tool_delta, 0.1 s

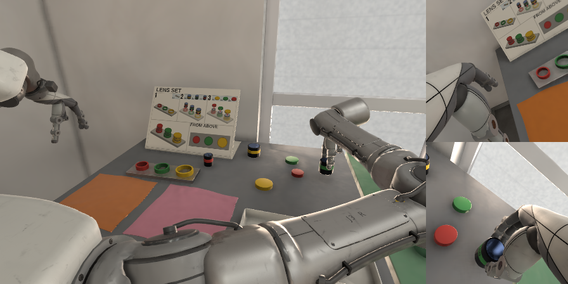R 389 407 747, 0 100 0, 32 0 95, 38, tips 14 23 134, 26 78 136, 7 76 134, -11 46 60. L -455 264 718, 0 100 0, -15 0 -99, 104, tips 9 10 133, 26 -112 135, 6 -113 135, -11 -43 72. Base. Camera 1338, -1 40 92, 100 2 0

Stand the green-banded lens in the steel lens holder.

R544490479500500497485t501520496i499489497m500492497r500500500 L500500500500500500500t500500500i500500500r500500500 B500500500
